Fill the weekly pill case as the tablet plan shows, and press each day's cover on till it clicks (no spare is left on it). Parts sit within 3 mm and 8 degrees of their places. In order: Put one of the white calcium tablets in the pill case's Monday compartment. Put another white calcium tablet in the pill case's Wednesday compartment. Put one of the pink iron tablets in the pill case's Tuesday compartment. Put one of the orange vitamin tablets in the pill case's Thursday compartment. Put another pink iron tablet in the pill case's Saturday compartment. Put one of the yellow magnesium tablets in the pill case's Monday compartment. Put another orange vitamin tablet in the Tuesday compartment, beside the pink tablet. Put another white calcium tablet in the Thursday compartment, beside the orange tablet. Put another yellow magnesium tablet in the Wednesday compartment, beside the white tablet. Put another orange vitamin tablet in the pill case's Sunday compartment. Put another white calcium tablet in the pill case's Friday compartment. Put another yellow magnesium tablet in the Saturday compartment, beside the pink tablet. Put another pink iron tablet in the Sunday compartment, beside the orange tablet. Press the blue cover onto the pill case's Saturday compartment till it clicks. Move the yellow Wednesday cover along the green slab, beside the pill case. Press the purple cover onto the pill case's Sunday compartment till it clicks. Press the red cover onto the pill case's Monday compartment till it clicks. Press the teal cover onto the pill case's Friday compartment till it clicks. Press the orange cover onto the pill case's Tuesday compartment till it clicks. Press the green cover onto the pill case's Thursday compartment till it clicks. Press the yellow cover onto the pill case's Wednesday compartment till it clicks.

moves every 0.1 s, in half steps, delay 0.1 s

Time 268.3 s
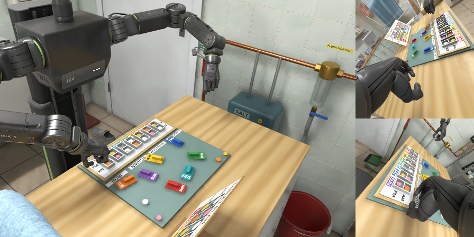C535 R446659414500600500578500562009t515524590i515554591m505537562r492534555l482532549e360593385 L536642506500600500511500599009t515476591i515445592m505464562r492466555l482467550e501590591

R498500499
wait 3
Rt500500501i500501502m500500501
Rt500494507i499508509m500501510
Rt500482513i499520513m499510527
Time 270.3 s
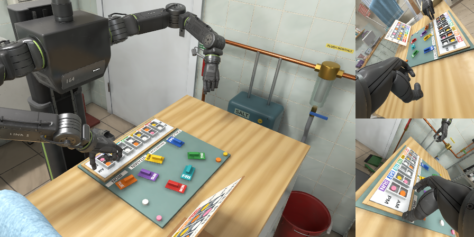C535 R456660421500600500575500566057t513506605i520575606m505577605r492534555l482532550e373591383 L536642507500600500511500599009t515476591i515445592m505464562r492466555l482467550e501591591

R609500584501484498500t500513500i500489500m500488500
R610500586501484498500t500512500i500489500m500488500
R610500586499482497500t500503500i500489500m500488500e646500534
R609502588499482497500t500503500i500494500m500495500
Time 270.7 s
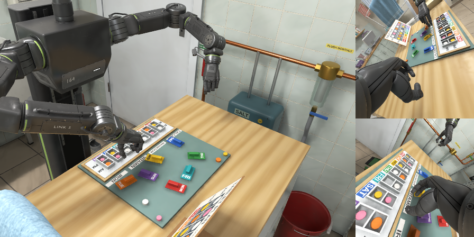C535 R474660434499600500569500573029t513519605i520561606m505562606r492534555l482532550e397590386 L536642507500600500511500599009t515476591i515445592m505464562r492466555l482467550e501590591

R610502586499482497500t500499500i500499500
R610500586501484498500t501512497i499495498m500495498r500500499l500501499
R610500586501484498500t500501500i500498500m500497500r500500501l500501500e618528566
R605500582501484498500t500509498i500495499m500495499r500500499e609528573
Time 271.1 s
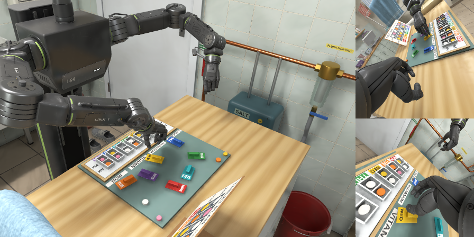C535 R492660448499600500561501579019t513525603i519556605m505557605r492534555l482533549e418593394 L536642507500600500511500599009t515476591i515445592m505464562r492466555l482467550e501591592

R597500577501486498500t502519493i499489497m500490496r500500498l500500498e600526574
R579500561501488498500t500497500i500501500m500501500r500500501l500499500
R559498547t499491502r500500501l500500501
R535498527501494496500i501507502
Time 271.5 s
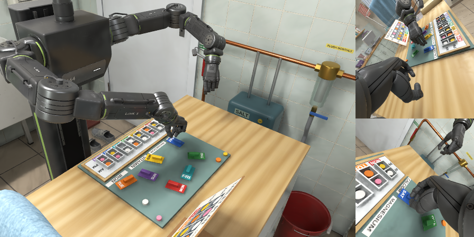C535 R506661459499600500555501583015t513527603i519554605m505555604r492534555l482533549e432597406 L536642507500600500511500599009t515476591i515445592m505464562r492466555l482467550e501591592

hold
hold
hold
R497498501
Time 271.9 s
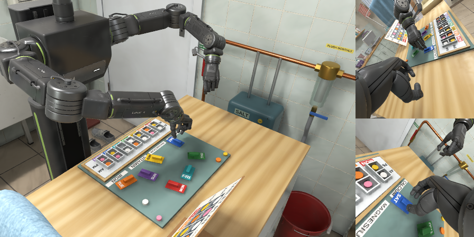C535 R509661460500600500554499584022t512522604i520557605m505557605r492534555l482533550e434598407 L536642507500600500511500599009t515476591i515445592m505464562r492466555l482467550e501591592

hold
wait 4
R496498499
R497498497
hold
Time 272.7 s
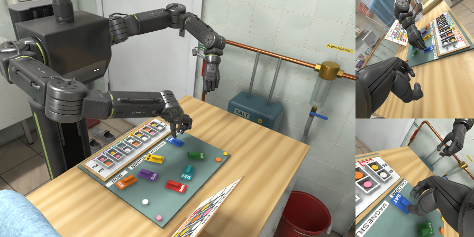C535 R509660460500600500554499584023t512522604i520557605m505557605r492534555l482533550e434598407 L536642507500600500511500599009t515476591i515445592m505464562r492466555l482467550e501591592

R496498499
hold
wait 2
R496506500500502500500
R495514502498504499500
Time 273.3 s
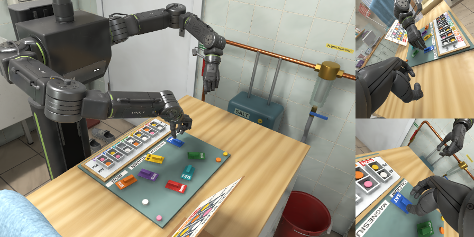C535 R508661460500600500554499584023t512522604i520557605m505557605r492534555l482533550e434598407 L536642507500600500511500599009t515476591i515445592m505464562r492466555l482467550e501591592

R495528502
R495534502
R496534500
R496526499500500500500
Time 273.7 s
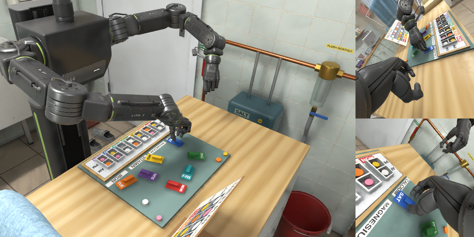C535 R508666461500600500555500583023t512522604i520557605m505557605r492534555l482533550e434600407 L536642507500600500511500599009t515476591i515445592m505464562r492466555l482467550e501591592

R496516499
R498508499
R498502499500500500500
hold
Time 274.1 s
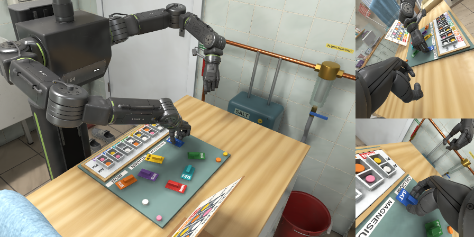C535 R508668460500600500555500583023t512522604i520557605m505557605r492534555l482533550e434602408 L536642507500600500511500599009t515476591i515445592m505464562r492466555l482467550e501591592

hold
Rt500502500i500497500m500498500
R496498500500498500500t500504500i500495500m500496500
Rt500504500i500495500
Rt500504500i500495500m500496500
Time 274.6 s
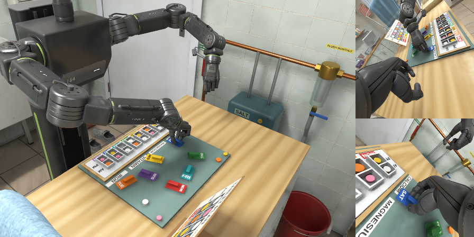C535 R508668460500600500555500584016t512525604i520553605m505554605r492534555l482533550e434602408 L536642507500600500511500599009t515476591i515445592m505464562r492466555l482467550e501591592

Rt500503500i500495500m500496500
Rt500503500i500495500m500496500
Rt500503500i500494500m500496500
Rt500499500i500499499m500495500
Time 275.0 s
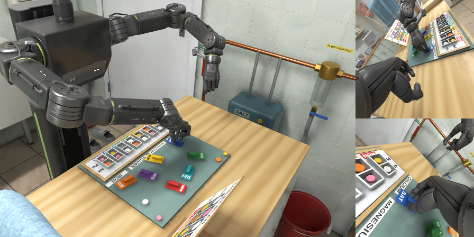C535 R508668460500600500555500584010t512527604i520548606m505550605r492534555l482533550e434602408 L536642507500600500511500599009t515476591i515445592m505464562r492466555l482467550e501591592

Rt501504499i499497499m500499499
R496496499t501512497i498495498m500497498r500500498l501500498
R494476498t502519493i498492497m500495496e499482497
R485456494i498491496m500493496r500500497e490466487
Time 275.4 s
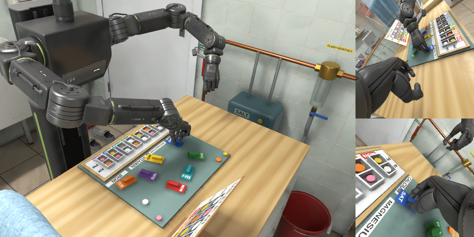C535 R508667460500600500555500584007t512528604i520548606m505549605r492534554l482533549e434601408 L536642507500600500511500599009t515476591i515445592m505464562r492466555l482467550e501591592

R454448480500502500500t502517493i498490496m499492496l501500498
R420456462t502516494i498489496r500500498
R393472449500504500500m499492497r500500498l500500498 L496498499
R380486444r500500498l500500498e403468430
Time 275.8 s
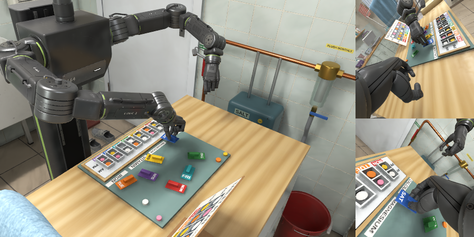C535 R498660456500600499556500583007t512529604i520548606m505549604r492534552l483533547e426594400 L536642507500600500511500599009t515476591i515445592m505464562r492466555l482467550e501591592

R375494442502504501500e393476432
R375498442502504501500t502517494r500500498l500500498e392480442
R375498442501504503500
R375500442499504502500
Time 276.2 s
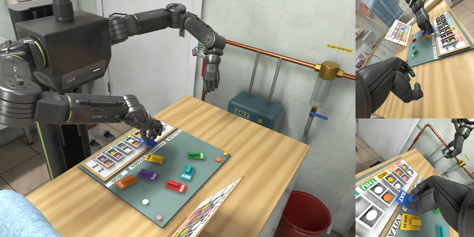C535 R479659446501600500558500582007t512528604i520547606m505549605r492533549l482533544e408590389 L536643507500600500511500599009t515476591i515445592m505464562r492466555l482467550e501591591

R379500446499504502500r500501498l500501499
R391504450501504503500
R412510461e407504480
R436514472501502503500e435506490
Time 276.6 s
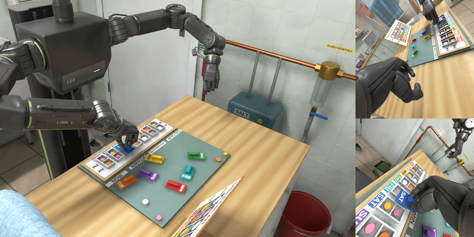C535 R461660438501600500559500580007t512528604i520547606m505548605r492534548l482534544e388590384 L536642507500600500511500599009t515476591i515445592m505464562r492466555l482467550e501591591

R461512485r499501499l500501499
R481508493
hold
hold
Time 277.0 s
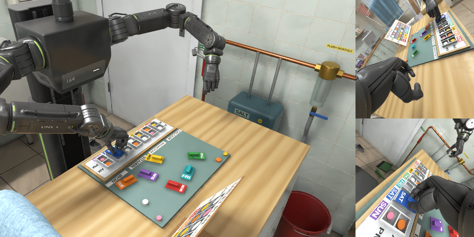C535 R457662436500600500560500580007t512528604i520547606m505548605r491535547l482535543e384591383 L536642507500600500511500599009t515476591i515445592m505464562r492466555l482467550e501591591

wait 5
R499500502
hold
hold
hold
R497498503503508499500
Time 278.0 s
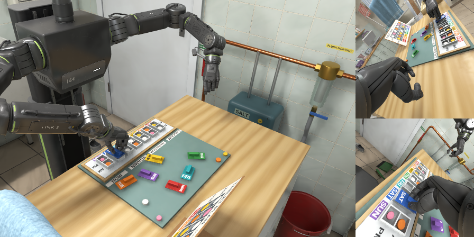C535 R457662436500600500560500580007t512528604i520547606m505548605r491535547l482535543e384591383 L536642507500600500511500599009t515476591i515445592m505464562r492466555l482467550e501591591

R499498504504514500500
R497500503504514500500
hold
R497504501
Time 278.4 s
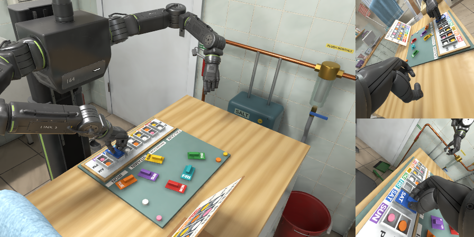C535 R457662436500600502565498576007t512528604i520547606m505548605r491535547l482535543e383591383 L536642507500600500511500599009t515476591i515445592m505464562r492466555l482467550e501591591

R497508501
hold
hold
hold
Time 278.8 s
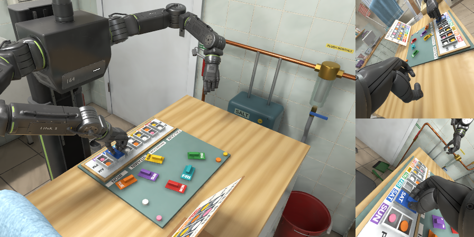C535 R457663436500600502565498576007t512528604i520547605m505548605r491535547l482535543e383591383 L536642507500600500511500599009t515476591i515445592m505464562r492466555l482467550e501591591

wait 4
Rt501509497i499495498m500496498
R497504501t501500500i500499500m500499500
R497506501t500499500i500501500m500501500
R497510501t500499500i500502500m500502500
R498516499t500498500i500503500m500503500
R498520499
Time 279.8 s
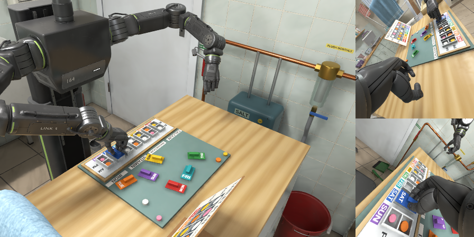C535 R457663436500600502565498576010t512526604i519548605m505550605r491535547l482535543e383592383 L536642507500600500511500599009t515476591i515445592m505464562r492466555l482467550e501591591

R498524499i500503500
R498524499t501498500i500504500
R498524499t501497501i500504501
R498522499
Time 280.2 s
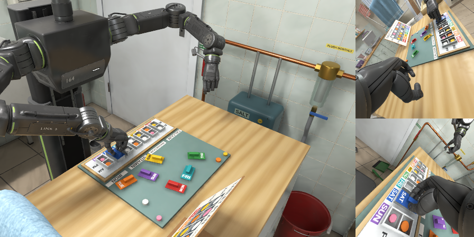C535 R457664436500600502565499576011t511526603i519549604m505551604r491535547l482535543e384592383 L535642507500600500511500599009t515476591i515445592m505464562r492466555l482467550e501590591

R498512499t502502500i500501500m500499500r500499508l501498507
R498502499t502509498i500498499m500497499r500499506l501498505
R498500499t503515496i500495498m500494498r500500502l500499502
Rl500500498
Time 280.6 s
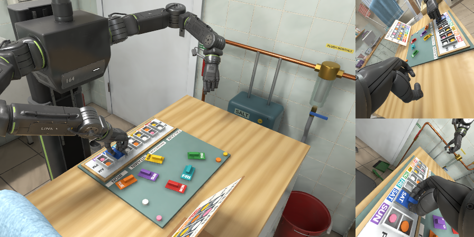C535 R457664436499600502565499576010t512527603i519548604m505550604r491534553l482533548e384592383 L536643507500600500511500599009t515476591i515445592m505464562r492466555l482467550e501591591

R497498501i499495498m500495498
Rt501511497i499495499r500500498l501501498
Rt501507498i499497499m500497499r500501498
Rt501504499i500498500m500499500l500501498
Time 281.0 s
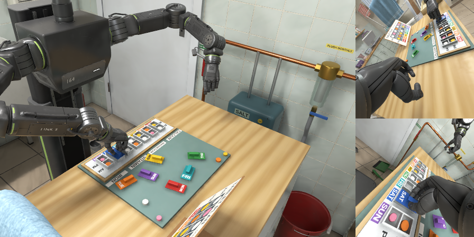C535 R457663436500600502565498576008t512528603i519548604m505549604r491535549l482534544e383592383 L536642507500600500511500599009t515476591i515445592m505464562r492466555l482467550e501591591

Rt501502500i500499500r500500499l500500499
Rt500501500i500500499m500499500r500499501l500499501
R501490503500504500500t500500499i500501500m500501500
R506474502500512500500t500499500i500502500m500502500
R512464503500530500500t500499499i500503500m500503499e503468503
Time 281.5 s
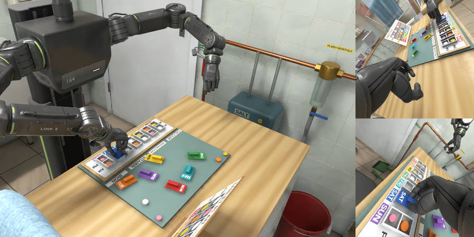C535 R457662436500600502567498574012t512525603i520549604m505550604r492534550l482533545e383591383 L536642507500600500511500599009t515476591i515445592m505464562r492466555l482467550e501591591

R519468501497552501500t500499500i500503500m500503500e506460502
R525476501497570503500t500498500i500504500m500504500r500500501l500500501e516474504
R529484503497580503500t501497501i500504501m500504501r500500502l500500503
R533488502497584501500i500504501
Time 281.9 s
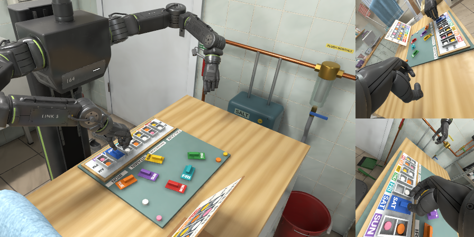C535 R461658436498600501587501549018t512524603i520554605m505555604r492534551l482533546e385587384 L536642507500600500511500599009t515476591i515445592m505464562r492466555l482467550e501591591

R536490501498586499500r500500502l501499503
R536494501498588499500r500500502
R536496501500588500500t500499500m500501500l500500501
R536498501500588500500i500501500r500500502l500500501e576518515
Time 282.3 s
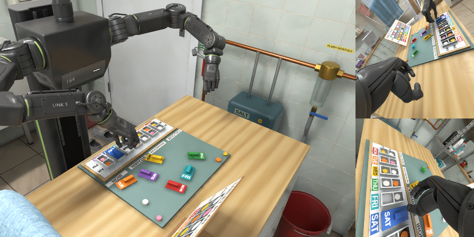C535 R466657437497600501600503503021t513522604i520556605m505556605r492534553l482533549e392591384 L536642507500600500511500599009t515476591i515445592m505464562r492466555l482467550e501591591

R536498501500586500500e586512523
R534498501499586502500r500500502e595484531
R533498502499586502500r500500501e605460544
R533498502499586504500e609436556
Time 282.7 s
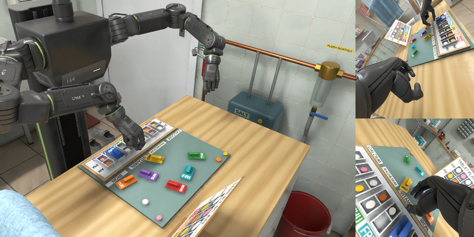C535 R473657437497600503590504456023t513522604i520557605m505557605r492534555l482533550e407590389 L536642507500600500511500599009t515476591i515445592m505464562r492466555l482467550e501591591

R534498501499586502500e607428568
R534498501499586502500e600426578
R532498500499584502500e591428585
R532498500501584503500e583432591
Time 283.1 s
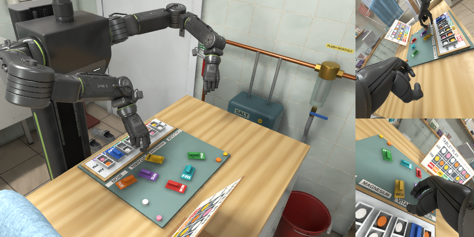C535 R478657437497600505559506420023t513522604i520557605m505557605r492534555l482533550e423579400 L536642507500600500511500599009t515476591i515445592m505464562r492466555l482467550e501591591

R533500498501584503500e575440594
R532500500502586501500e568450595
R532504500502586501500e563460598
R530508501503584499500e553480583
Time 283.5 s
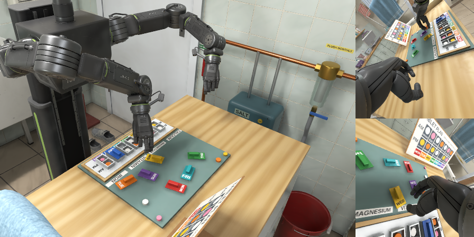C535 R484658437498600507516508402023t513522604i520557605m505557605r492534555l482533550e435570415 L536642507500600500511500599009t515476591i515445592m505464562r492466555l482467550e501591591

R525514501503578499500
R517514500501562498500
R506510500500538500500
hold
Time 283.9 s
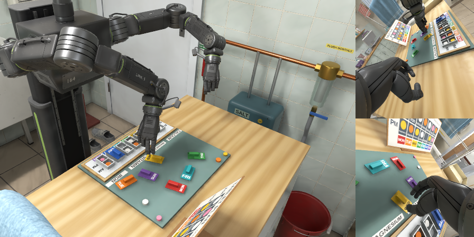C535 R488660437502600508478508403023t513522604i520557605m505557605r492534555l482533550e440571423 L536642507500600500511500599009t515476591i515445592m505464562r492466555l482467550e501591591

hold
hold
R498500499
hold
hold
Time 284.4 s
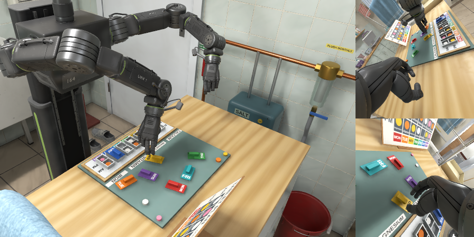C535 R488660437502600508476508403023t513522604i520557605m505557605r492534555l482533550e441572423 L536642507500600500511500599009t515476591i515445592m505464562r492466555l482467550e501591591

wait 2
R498506499
R501514498
R501528498e506532491
R498534499e506538490
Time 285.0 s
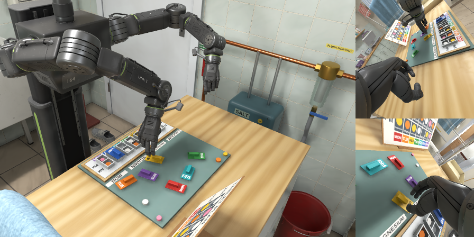C535 R488662437501600508476508403023t513522604i520557605m505557605r492534555l482533550e441574423 L536642507500600500511500599009t515476591i515445592m505464562r492466555l482467550e501591591

R496534499501500498500e504536489
R496526499e505528493
R498516499
R497508501
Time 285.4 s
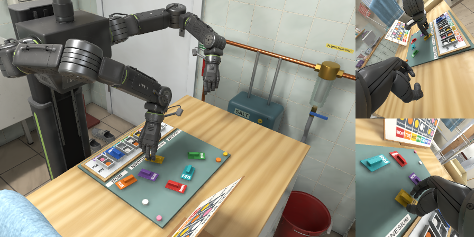C535 R488667437502600508476509403023t513522604i520557605m505557605r492534555l482533550e442579422 L536642507500600500511500599009t515476591i515445592m505464562r492466555l482467550e501590591

hold
hold
hold
R496498499500498500500t500501500i500498500m500498500
Rt500503500i500495500m500496500
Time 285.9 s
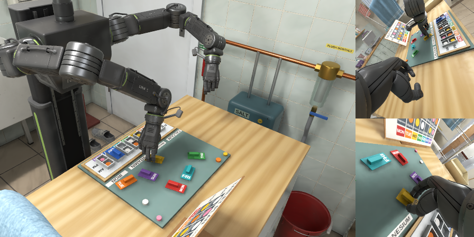C535 R488668437502600508476509403023t513522604i520557605m505557605r492534555l482533550e442579422 L536642507500600500511500599009t515476591i515445592m505464562r492466555l482467550e501590591

Rm500496500
Rt500503500i500495500m500496500
Rt500503500i500495500m500496500
Ri500495500m500496500
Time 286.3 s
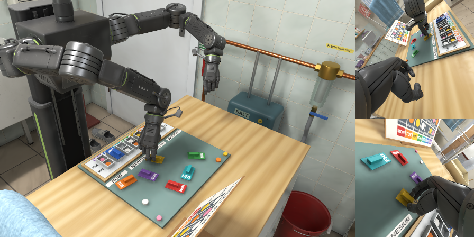C535 R488668437502600508477509403014t513525604i520551605m505552605r492534555l482533550e442579421 L536642507500600500511500599009t515476591i515445592m505464562r492466555l482467550e501590591

Rt500503500i500495500m500496500
Ri500496500m500495500
Rt500498500i500500499m500495500
R498494499i500500499m500497500
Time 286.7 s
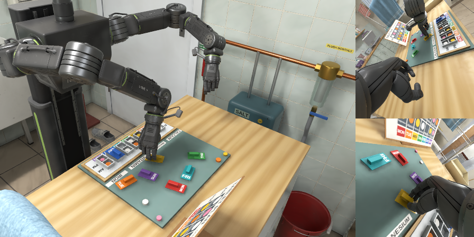C535 R488668437502600508477509403009t513526604i520548606m505548605r492534555l482533550e442579421 L536642507500600500511500599009t515476591i515445592m505464562r492466555l482467550e501590591

R497470501t501507498i499495498m500499498
R497446501500496500500t501515496i499492498m499497498r500500497l501500498e490454509
R494438509500476500500t501509498i499495499m500498498e486436514
R490448513500452500500t501506499i499494498e479434509
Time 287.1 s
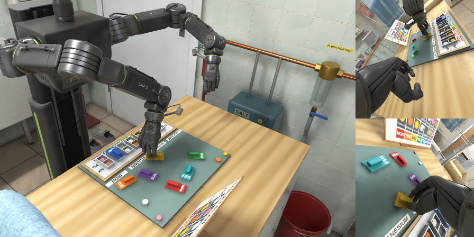C535 R488663437502600509478509403004t512529603i521547606m505544604r492534554l482533549e441573422 L536642507500600500511500599009t515476591i515445592m505464562r492466555l482467550e501591591

R487464521500432500500t502503500i498492498r500500498l501500498e477448498
R487476523500420500500t503506499i498491497r500500498e474458490
R486484525502416501500t503509498m499499500r500500498l500500498
R485490528502414501500t504512496m499498499r500500498l500500498
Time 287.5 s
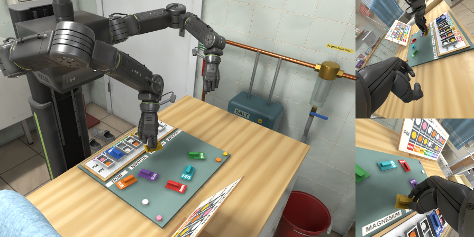C535 R487657440499600508515508401004t511528604i520546606m505544603r492534551l483533547e437565421 L536642507500600500511500599009t515476591i515445592m505464562r492466555l482467550e501591591

R484494530502414501500t504513495i497491496m500497499r500500498e471502459
R484496530500414500500t504514495i497489496r500500498l500501498e468520444
R483498528500414500500i497487495m500497499r500501498e464536432
R483498526500416500500t504515495i497485494m499496498e463530440
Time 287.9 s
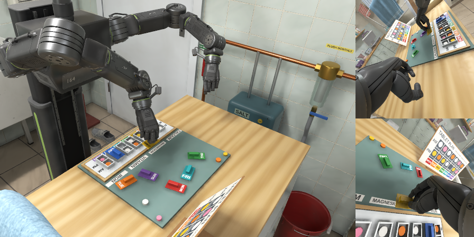C535 R485656445494600507559509420002t512530604i520547606m505542603r492534549l482533544e431566414 L536642507500600500511500599009t515476591i515445592m505464562r492466555l482467550e501591591

R485498528501416498500l500501499e466516454
R485498528501414498500e466504465
R484498530502414501500m500498500r500501499e470498473
R483500528502414501500e471496476
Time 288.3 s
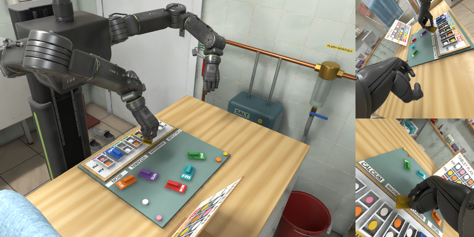C535 R482656450492600503590509457001t512530604i522546606m504540602r492534548l482534543e426568407 L536642507500600500511500599009t515476591i515445592m505464562r492466555l482467550e501591591

R483500528502414501500e473492481
R483500528503414499500t505515495i495485494r499501499l500501500e478488489
R485500528501414498500e483486493
R485500528501416498500e487498490
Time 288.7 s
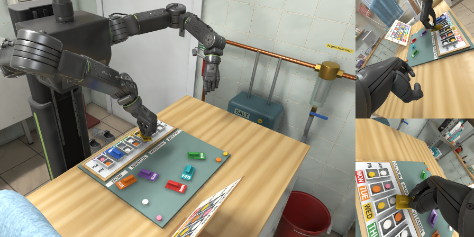C535 R480656454491600499599509504001t512530604i521547606m504540603r492536547l482535543e422566405 L536642507500600500511500599009t515476591i515445592m505464562r492466555l482467550e501591591

R485504528500416500500e491512486
R483506528502414501500e495524485
R485510526502414501500e498534482
R486512525503416499500t506515494i496483492m500500499e502538484
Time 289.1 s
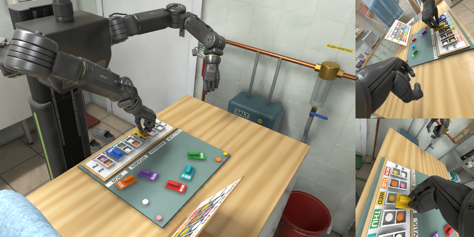C535 R478657459491600495586510549001t512530604i520547606m504540603r491536547l482535543e421569402 L536642507500600500511500599009t515476591i515445592m505464562r492466555l482467550e501591591

R487520523501430498500e509544488
R489526517501448498500e512544492
R492522510501470498500
hold
